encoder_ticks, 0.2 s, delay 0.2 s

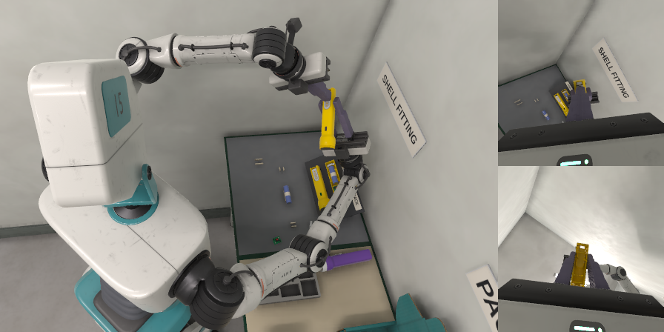R joints 56 18 -29 46 -1 86 12, 587 -159 403, -7 57 82, -26 78 -57, 29. L joints 127 -4 -91 57 99 -71 94, 581 -143 430, 60 -35 -72, 26 -77 58, 0. Torso joints 292. Base. Camera -36 -343 1043, 44 30 -85, 63 -78 5
2680,2258,1717,2576,2035,3027,2187,29,3495,2003,1016,2698,3169,1244,3116,0,292,0,0,2048

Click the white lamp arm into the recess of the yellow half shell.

2683,2255,1716,2580,2034,3030,2187,21,3484,1995,1010,2692,3160,1255,3117,0,292,0,0,2048
